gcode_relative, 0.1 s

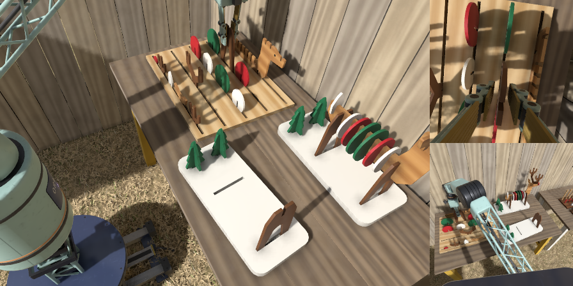R 953 343 156, 0 0 -100, 100 -2 0, 31. Base. Camera 336 -698 875, 31 57 -76, 89 -46 1

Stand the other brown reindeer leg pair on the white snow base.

G91 G1 X0.0 Y0.0 Z-0.4
